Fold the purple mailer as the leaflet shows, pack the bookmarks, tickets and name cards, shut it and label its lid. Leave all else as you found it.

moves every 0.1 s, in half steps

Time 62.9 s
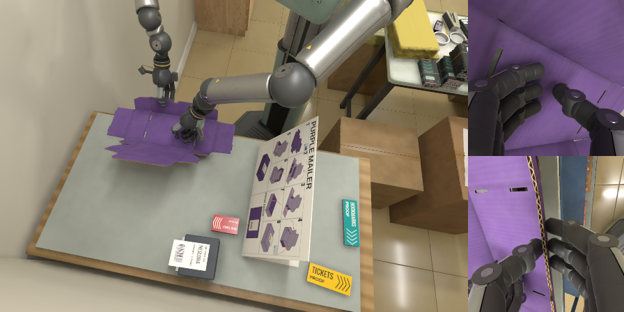C566 R437726407492590457516544588002t500490645i523508647m500509647r477509647e427614496 L456732370452586485418450474009t500516645i523490645m500489645r477489645e538621345

R505468521t500499499 Li500487505m500488504r500488504
R501450531t500496500i500504500m500504500r500504500 Li500486505m500487505
R489446521501500496500t500491500i500509500m500508500r500507500 Lm500486505r500487504
R461448501502498493500t500488500i500512500m500511500r500510500 L504522499i500485505m500486505r500486504
R418454485504496491500t500487500i500513500m500512500r500512500 Li500485505m500486504
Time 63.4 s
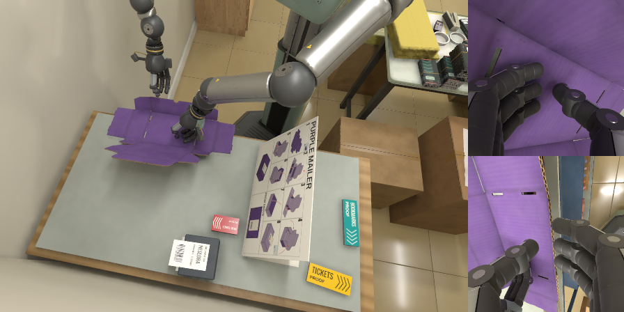C566 R434714412494590457517544588015t500483645i523515646m500515646r477515646e427607505 L456732370452586484418449474010t500516645i523489646m500488646r477488646e538621345

R392464473506496490500t500487500i500513500m500512500r500512500 Li500484505m500485504r500486504
R399482465506496492500t500487500i500512500m500512500r500512500e486482450 Lr500486504
R416500451507498494500i500509500m500510500r500510500e486494425 Li500483505m500484504r500485504e494510510
R430514425507500496500r500506500 Lm500484505
R443526401508500498500 Li500483505
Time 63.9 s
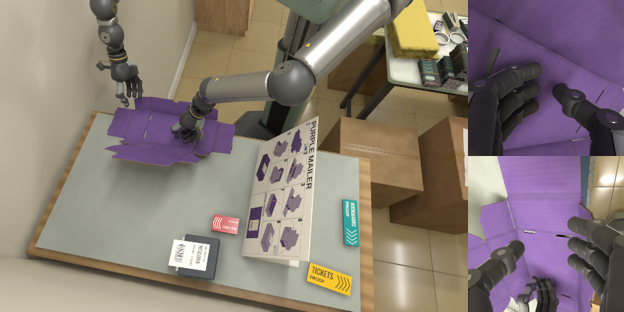C566 R407712397502593462518537591047t500467645i523531647m500531646r477531647e424605490 L456732370452586484418449474012t500516645i523487646m500487646r477486646e537620345

R453532386508500500500 Li500483505r500486504
R464534385508500498500
R473530391506500499500 Lm500484504r500485504
R482526410 Li500483505
R493530432 Li500482505
